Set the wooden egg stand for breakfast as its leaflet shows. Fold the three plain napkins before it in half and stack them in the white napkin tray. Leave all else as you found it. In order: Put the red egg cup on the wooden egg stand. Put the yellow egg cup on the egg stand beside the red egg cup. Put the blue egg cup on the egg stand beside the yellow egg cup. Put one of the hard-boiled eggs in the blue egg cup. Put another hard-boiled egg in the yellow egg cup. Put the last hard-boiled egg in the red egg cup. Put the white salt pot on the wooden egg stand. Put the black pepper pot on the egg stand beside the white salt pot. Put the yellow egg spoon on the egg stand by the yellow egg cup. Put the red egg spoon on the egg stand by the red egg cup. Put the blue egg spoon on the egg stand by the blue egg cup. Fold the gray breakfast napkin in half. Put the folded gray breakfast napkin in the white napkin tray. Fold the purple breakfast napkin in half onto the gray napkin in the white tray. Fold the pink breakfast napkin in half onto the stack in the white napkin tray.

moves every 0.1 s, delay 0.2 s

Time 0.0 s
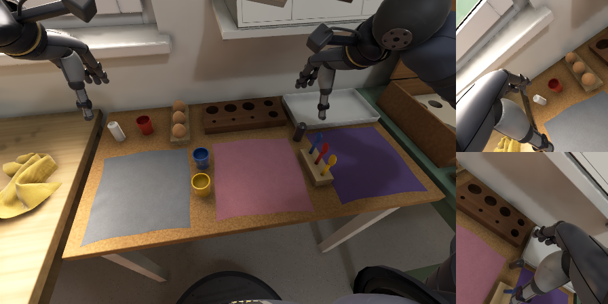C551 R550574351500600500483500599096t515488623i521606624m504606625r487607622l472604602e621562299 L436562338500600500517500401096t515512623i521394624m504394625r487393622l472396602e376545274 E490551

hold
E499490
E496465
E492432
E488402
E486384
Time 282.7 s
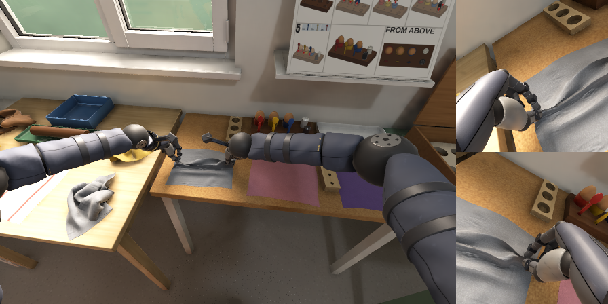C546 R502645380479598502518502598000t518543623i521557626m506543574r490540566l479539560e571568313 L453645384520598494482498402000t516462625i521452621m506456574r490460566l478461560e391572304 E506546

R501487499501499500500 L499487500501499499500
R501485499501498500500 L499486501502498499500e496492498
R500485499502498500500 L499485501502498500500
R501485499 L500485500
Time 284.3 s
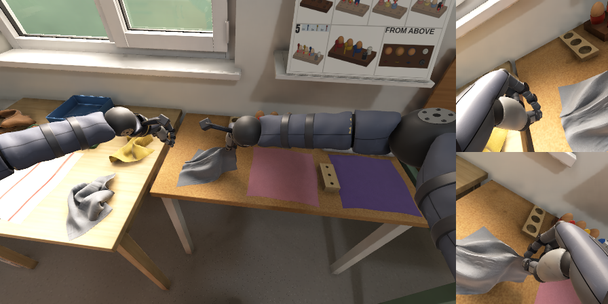C546 R502622375480597512511490599000t518543623i521557626m506543574r490540566l479539560e580555312 L451622382521597508490511401000t516462625i521452621m506456574r490460566l478461560e382565297 E506546

R499490489504500500500 L499489490504500500500
R499490489504500500500 L499490490504500500500
R499491490504500499500 L499491491503500499500
R499492492503500499500 L499492491503500499500
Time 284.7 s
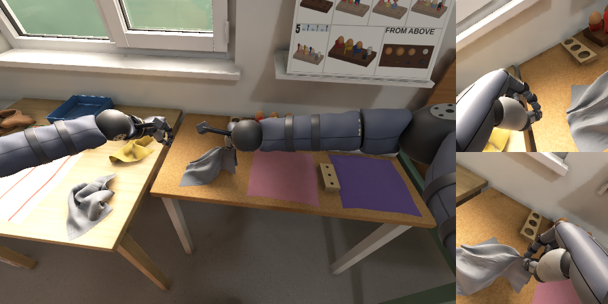C546 R502617370481596518511483598000t518543623i521557626m506543574r490540566l479539560e582552311 L451617378522596514489517402000t516462625i521452621m506456574r490460566l478461560e379564292 E506546

R499494494502500500500 L499494494
R500496496 L500496496501500500500
R500498497501500500500 L500497498501500500500
hold
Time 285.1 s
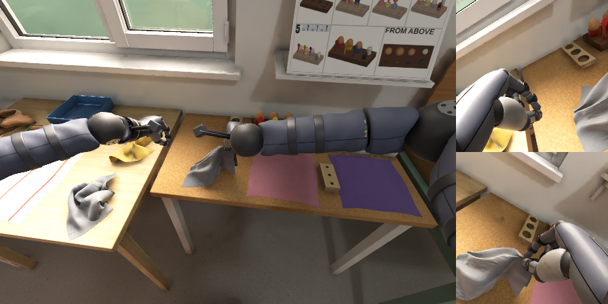C546 R502614368481596522511480597000t518543623i521557626m506543574r490540566l479539560e583551311 L451615375523596517490520403000t516462625i521452621m506456574r490460566l478461560e377564289 E506546

L500500499
hold
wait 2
L501501500t500501499i499500500
L501502500500500499500t499513500i495481505
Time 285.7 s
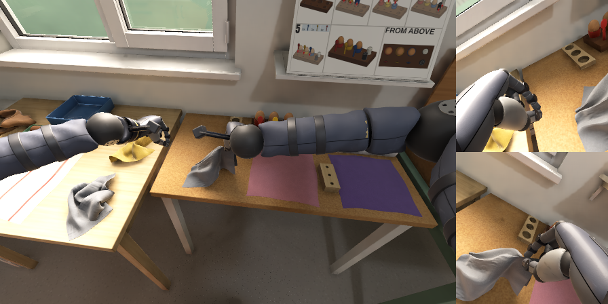C546 R501614367482596523511479597000t518543623i521557626m506543574r490540566l479539560e583551311 L450614375523596518490521403000t516462625i521452621m506456574r490460566l478461560e376564289 E506546

L502504501499500497500t499516500i496476505
L503507503498501495500i497480503
L506511504496501492500i497492500
L507515504495501490500e503503504
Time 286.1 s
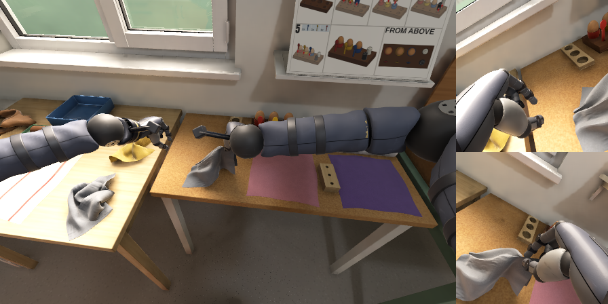C546 R501614368482596523511479597000t518543623i521557626m506543574r490540566l479539560e583551311 L452616375527595516490519402017t515476625i517430626m506456574r490460566l478461560e377565289 E506546

L509518505495501489500e504502506
L510520506494502487500e506505508
L510521506493502486500
L510523507493501486500
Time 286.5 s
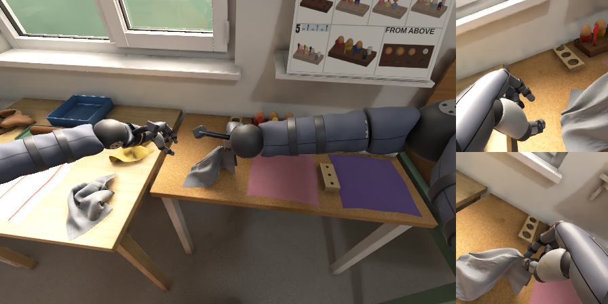C546 R501614367482596523511479597000t518543623i521557626m506543574r490540566l479539560e583551311 L456623377543590507490512401021t515478625i515428625m506456574r490460566l478461560e379566292 E506546

L510523506494501486500
L510521506494501487500
L509519506495501489500
L509516505496501490500
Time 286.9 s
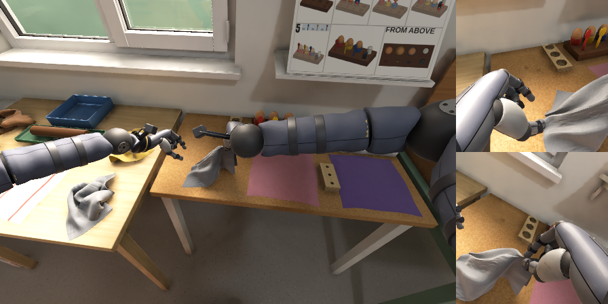C546 R501614367482596523511479597000t518543623i521557626m506543574r490540566l479539560e583551311 L461633380561579497490504401021t515478625i515428625m506456574r490460566l478461560e383571296 E506546

L509515502497501493500
L509513501498500495500
L509510500
L508508500
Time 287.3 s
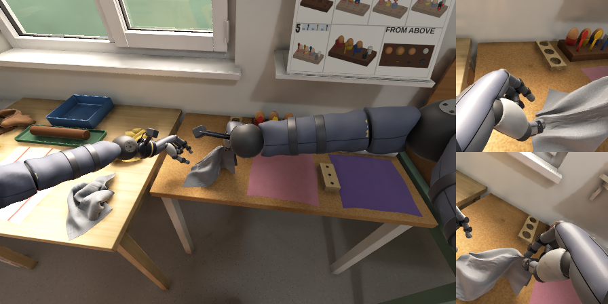C546 R501614367482596523511479597000t518543623i521557626m506543574r490540566l479539560e583551311 L466640381570571493489500401021t515478625i515428625m506456574r490460566l478461560e387580297 E506546

L507508499500500500500
L508508499
L508507499
L508507499
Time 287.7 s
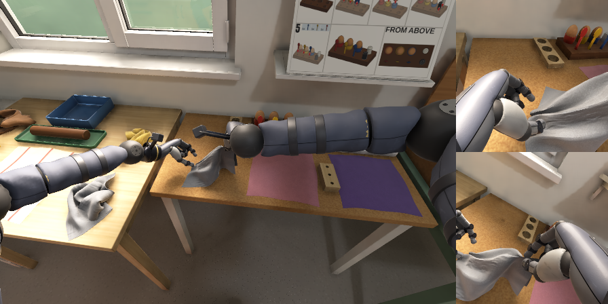C546 R501614367482596523511479597000t518543623i521557626m506543574r490540566l479539560e583551311 L469643381570571493489500401021t515478625i515428625m506456574r490460566l478461560e390582299 E506546

L507507499
L507507499
L507507499
L506506499
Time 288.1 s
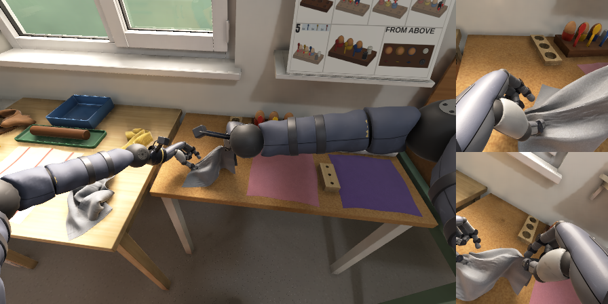C546 R501614367482596523511479597000t518543623i521557626m506543574r490540566l479539560e583551311 L472646380570571493489500401021t515478625i515428625m506456574r490460566l478461560e392584300 E506546

L504504500
L503503500
hold
L501501499
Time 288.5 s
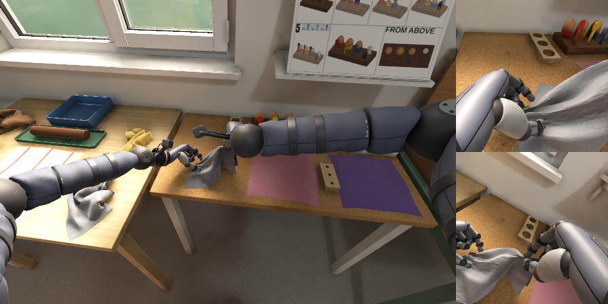C546 R501614367482596523511479597000t518543623i521557626m506543574r490540566l479539560e583551311 L474649380570571493489500401021t515478625i515428625m506456574r490460566l478461560e393585301 E506546

hold
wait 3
L501500500t500494500i500504500
L501501500i500505500
L502501500t500494500i500505500
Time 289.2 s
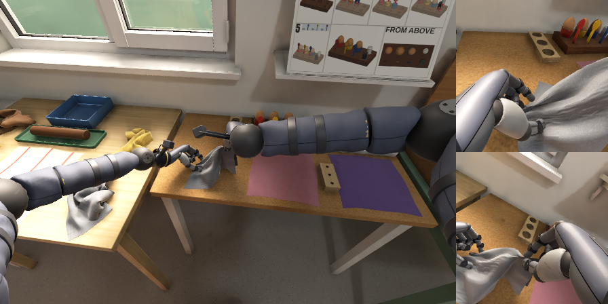C546 R501614367482596523511479597000t518543623i521557626m506543574r490540566l479539560e583551311 L475649380570571493489500401021t515478625i515429625m506456574r490460566l478461560e393585301 E506546

L502501500t499495500i500506500
Lt499495500i500505500
Lt500495500i501506500
Lt500495500i500506500
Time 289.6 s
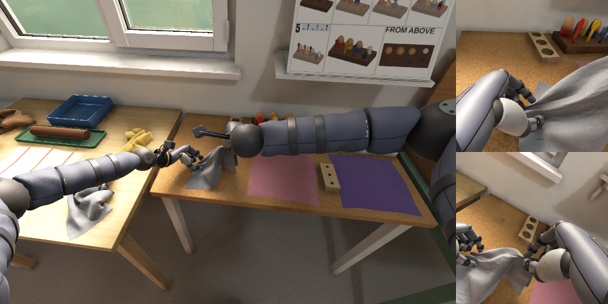C546 R501614367482596523511479597000t518543623i521557626m506543574r490540566l479539560e583551311 L475649380570571493489500401010t515471625i515435626m506456574r490460566l478461560e394585301 E506546

Lt500495500i500506500
Lt500495500i501506500
Lt500494500i501506500
Lt500494500i501506500
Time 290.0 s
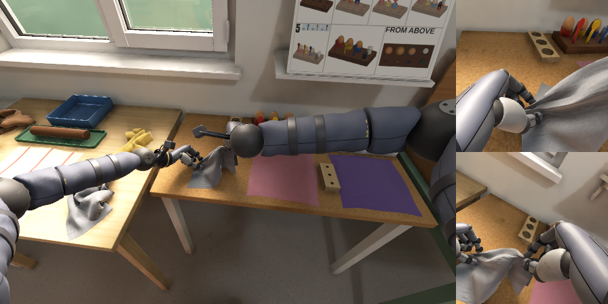C546 R501614367482596523511479597000t518543623i521557626m506543574r490540566l479539560e583551311 L475649380570571493489500401000t515465625i516442626m506456574r490460566l478461560e394585301 E506546

Lt500494500i501506499
Lt500493499i501507498
Lt500493499i500504499
Lt501486495i502514495m500500499r500500499l501500499
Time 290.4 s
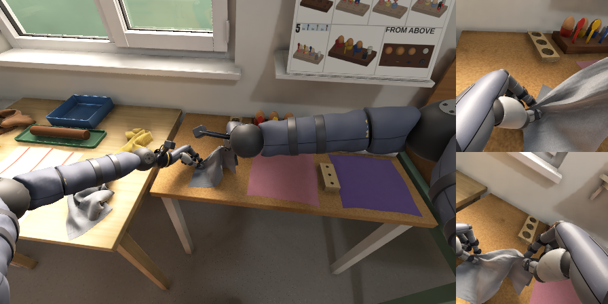C546 R501614367482596523511479597000t518543623i521557626m506543574r490540566l479539560e583551311 L475649380570571493489500401000t515461626i517446626m506456574r490460566l478461560e394585301 E506546

Lt503475489i505525489m500500497r500500497l501500497
Lt504468484i507533483
Lm500500497r500500497l501500497
Lm500500497r500500497l501500497
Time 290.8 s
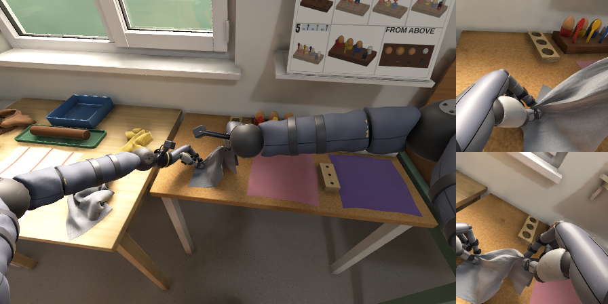C546 R501614367482596523511479597000t518542623i521557626m506543574r490540566l479539560e583551311 L475649380570571493489500401000t515461626i516446626m506456572r490460564l479461558e394585301 E506546

Lm500500497r500500497
Lm500500497r500500497l500500498
Lm500500497r500500497l500500498
Lm500500497l500500498
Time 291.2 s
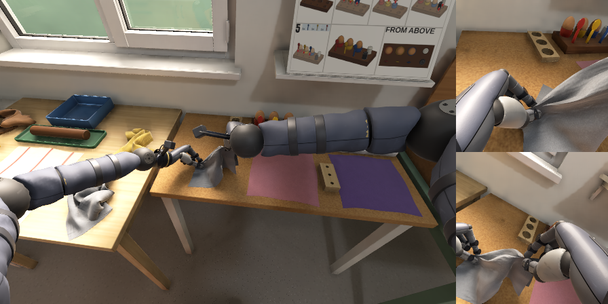C546 R501614367482596523511479597000t518542623i521557626m506543574r490540566l479539560e583551311 L475649380570571493489500401000t515461625i516447626m506456568r490460560l479461555e394585301 E506546

L499500499m500500497r500499498l500499498
L498499499500500501500m500500497e499494502
L497497499501500502500m500499498l500499499e498490503
L496494500502500503500r499499499l500499499e497486504
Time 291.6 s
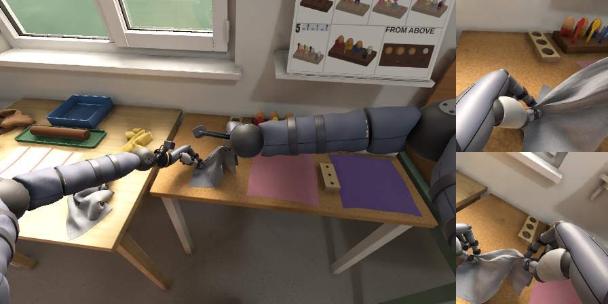C546 R501614367482596523511479597000t518542623i521557626m506543574r490540566l479539560e583551311 L475649380570571493489500401000t515461625i516447626m506456564r490460558l479460552e393584302 E506546

L493493499502500504500m500499499e495481504
L490490499502500505500r500499499l500499499e494477504
L489489498502500506500r500498499e493479501
L489488498503500506500e492485497
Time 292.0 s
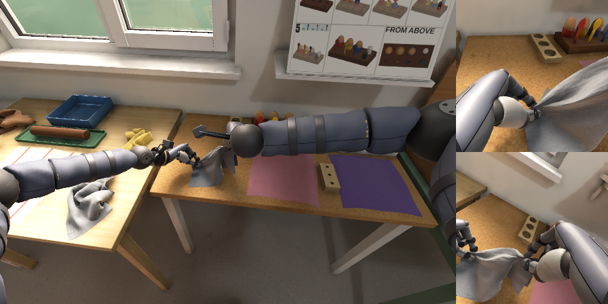C546 R501614367482596522511479597000t518542623i521557626m506543574r490540566l479539560e583551311 L472646380566575495489502401000t515461625i516447626m506455563r490459557l478459551e391576303 E506546

L489488497503500507500
L489487497503500507500
L490486498503500507500
L491486498503499507500
